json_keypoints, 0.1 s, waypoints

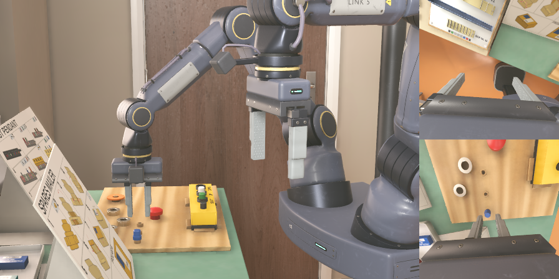R 525 -159 86, 0 0 -100, -95 31 0, 28. L 450 370 317, 0 0 -100, 0 -100 0, 110. Base. Camera 841 1131 523, -35 -92 -20, -93 36 0
{"right": {"points": [525.4, -158.9, 206.2, 547.9, -166.4, 86.1, 501.9, -151.6, 86.3]}, "left": {"points": [449.8, 369.8, 437.1, 449.7, 304.7, 317.1, 449.6, 434.7, 317.0]}, "base": [0.0, 0.0, 0.000]}

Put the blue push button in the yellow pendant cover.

{"right": {"points": [530.6, -154.7, 196.0, 553.7, -162.1, 76.0, 507.6, -147.6, 76.0]}, "left": {"points": [449.2, 369.4, 437.4, 449.1, 304.3, 317.4, 449.1, 434.3, 317.3]}, "base": [-0.2, -0.1, 0.000]}
